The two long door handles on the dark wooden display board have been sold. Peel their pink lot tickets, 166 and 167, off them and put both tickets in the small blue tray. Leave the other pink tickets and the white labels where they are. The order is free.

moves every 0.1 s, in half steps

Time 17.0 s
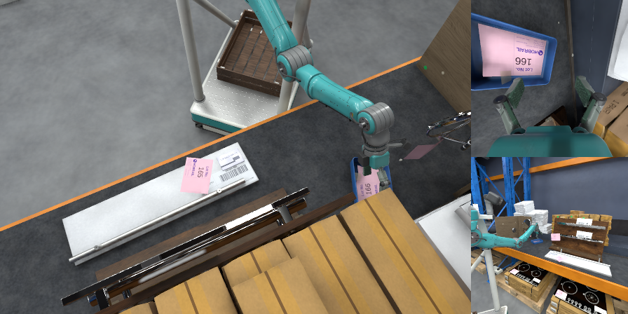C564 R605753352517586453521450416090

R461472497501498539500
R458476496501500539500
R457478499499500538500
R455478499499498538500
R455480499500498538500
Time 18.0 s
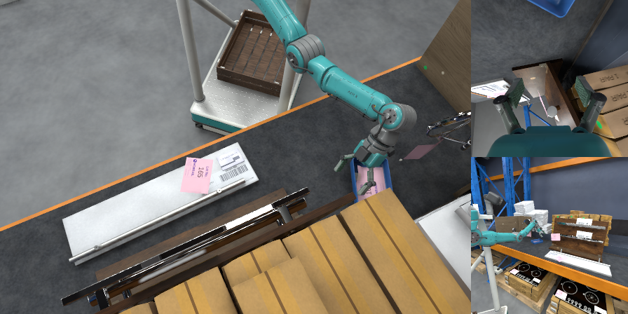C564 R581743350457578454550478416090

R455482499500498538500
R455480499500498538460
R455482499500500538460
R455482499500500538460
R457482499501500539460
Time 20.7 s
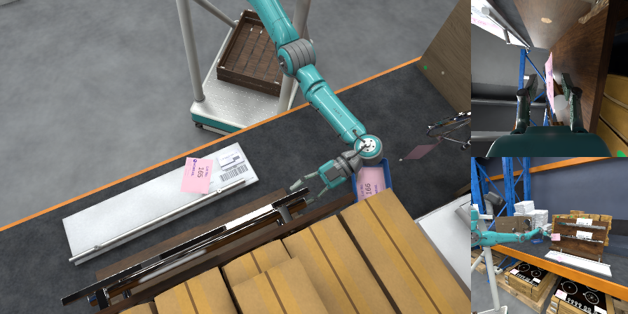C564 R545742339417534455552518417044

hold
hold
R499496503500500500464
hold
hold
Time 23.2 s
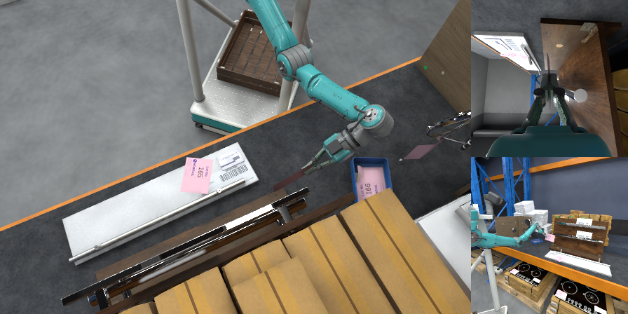C564 R554738358430563467546505411000

R560478504506512462500
R559478507508512461500
R559476507508512463500
R559476507508512463500
R558476510508512461500
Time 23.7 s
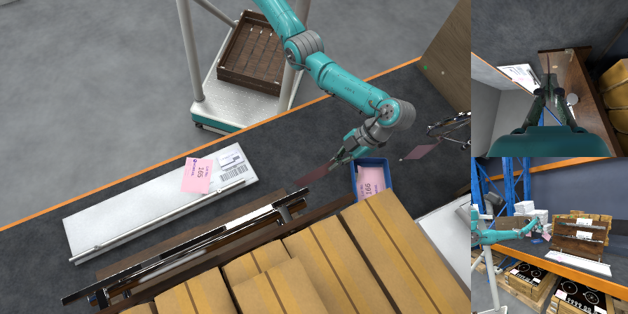C564 R571733359452586480536498407000

R557474512506512462500
R556474515507512463500
R557476517508512463500
R553476518510514462500
R552474519510514462500
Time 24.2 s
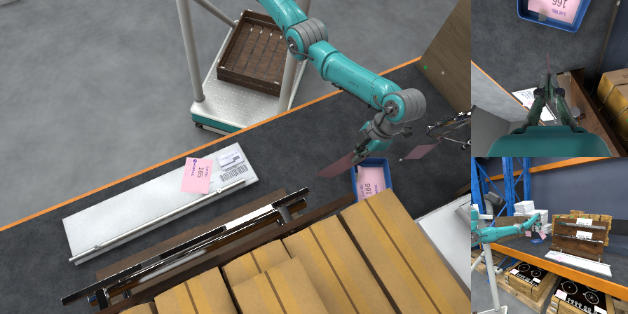C564 R587727363482598491522495403000

R552474519511512463500
R553478521511512463500
R550480520511514463500
R547484519512514465500
R545486518514514464500
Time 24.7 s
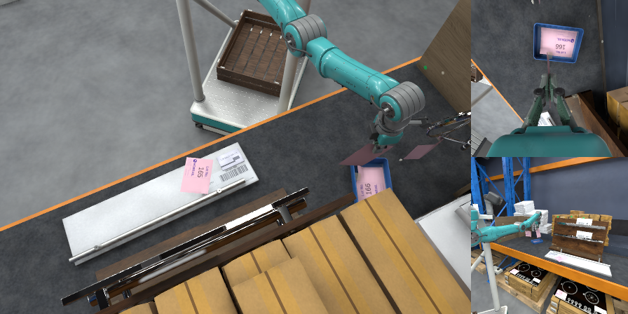C564 R601722368514599502509501400000

R544494517514514464500
R541504516514514464500
R536520514516514465500
R527534509515514466500
R517536507513512472500
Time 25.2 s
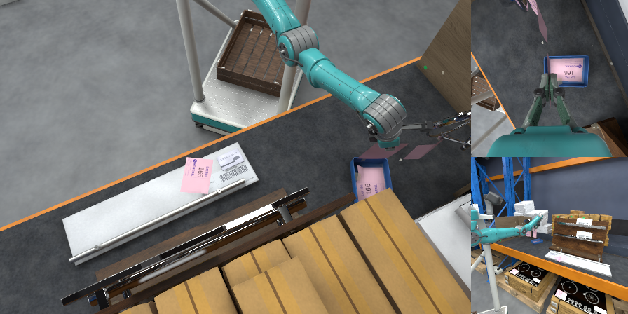C564 R611727371544589512498514401000

R512530505510510480500
R504516503505506488500
hold
hold
hold
hold
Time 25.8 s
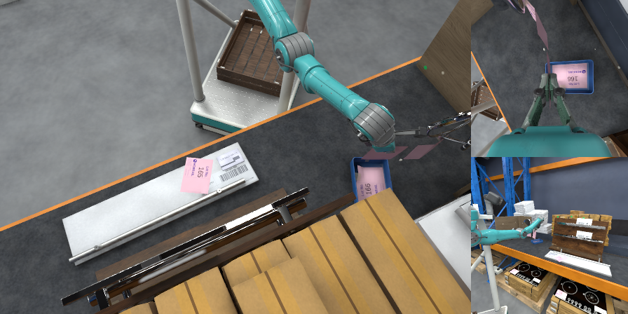C564 R612730371551585513496518402000

R500532518
R501564529
R500564522
R499540507497500499500
R498522483492500502500
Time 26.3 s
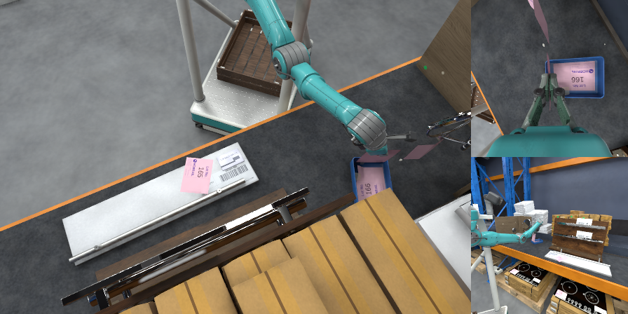C564 R612742374551585512496517402000

R497514462487500502500
R496514451482502500500
R494522447478502500500
R495538449479500502500
R495550453479500502500
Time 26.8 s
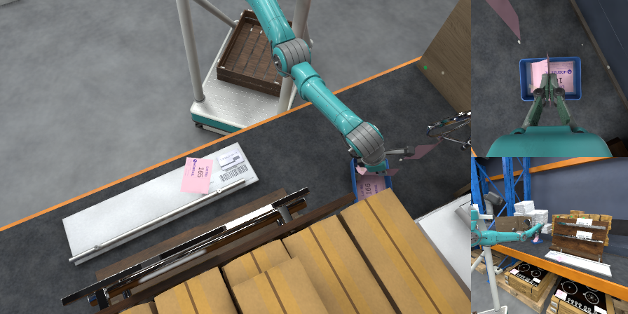C564 R612750361550587500496502400000

R496560464478502500500
R498568477480502501510
R497570495485500501500
R498566510489500501500
R498556510
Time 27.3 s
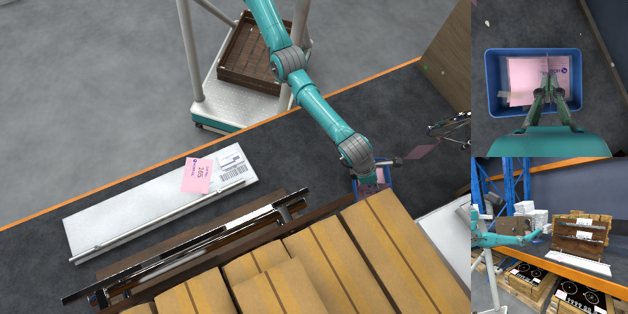C564 R611770356549586486496487401004

R500540504497500499500
R499530503
hold
hold
hold
hold
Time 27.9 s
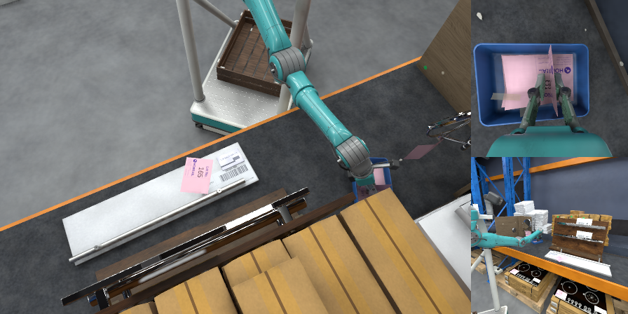C564 R611774356550586486496486401016

R500502504483500502522
R498500505465500501540
R499498503461500501540
R500496496461502501540
R502494490461502501540
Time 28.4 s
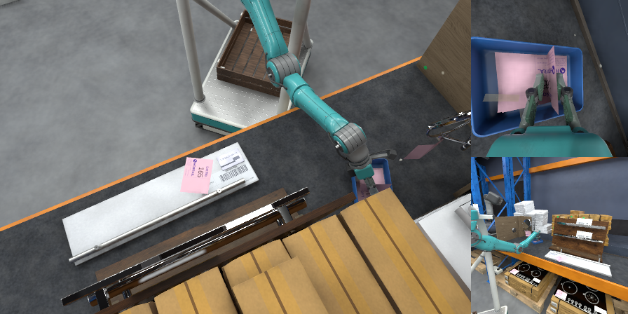C564 R611773356549578461496457410028

R503494488463500502540
R505496482479500502540
R506498479492500502534
R504498485
hold
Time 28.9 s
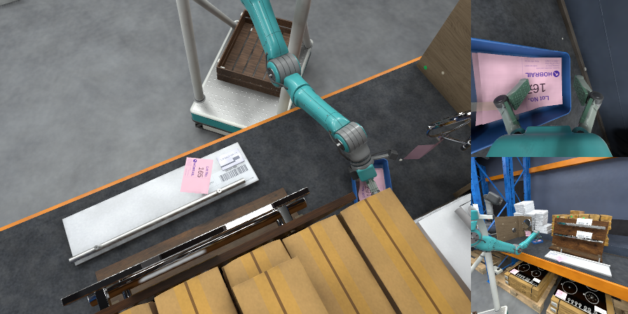C564 R612772351548573451497446416087

hold
hold
hold
hold
R497484504
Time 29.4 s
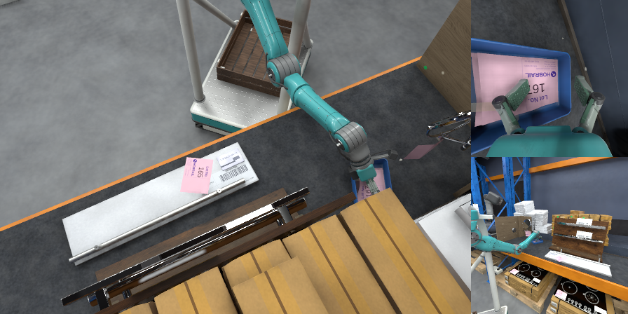C564 R612772351548573451496446416087

R495466507
R494440510
R492420515500500500504
R486406527
R482404536500500500507
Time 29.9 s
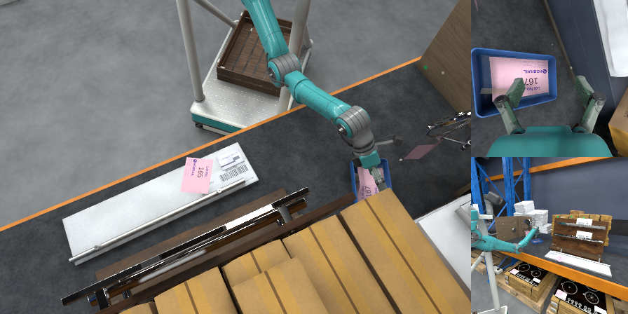C564 R610753356548573450496445416089

R484418535
R486442527
R492470515
R498488505
hold
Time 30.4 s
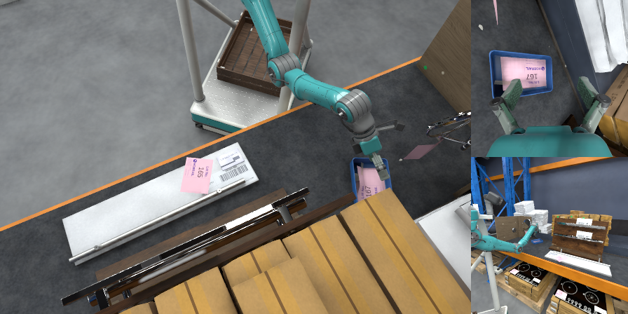C564 R608744360548573450496445416096

R499496503
hold
hold
hold
hold
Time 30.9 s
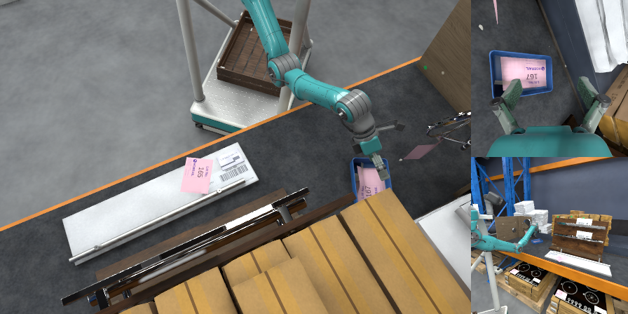C564 R607744360548573450496445416096

hold
hold
